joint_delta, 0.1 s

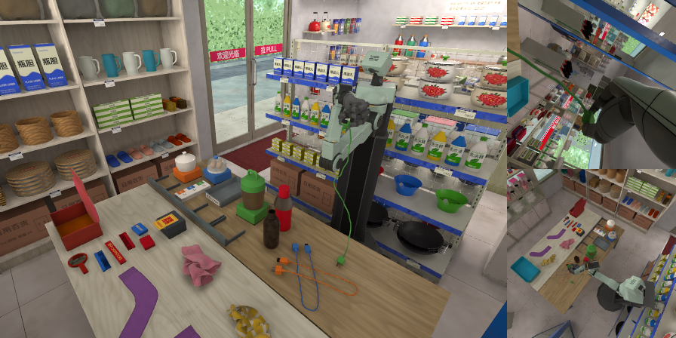R joints 22 68 124 44 -105 -74, 666 -80 672, 94 -28 -18, 29 96 4, 10, tips 20 36 148, 21 77 150, 8 54 75, -14 52 68. Torso joints 569. Base. Camera 1729 -18 1043, -80 -34 -49, -39 92 -1

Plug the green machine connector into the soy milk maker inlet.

R500500500500500500490t502524492i504475491m500500500r500500500
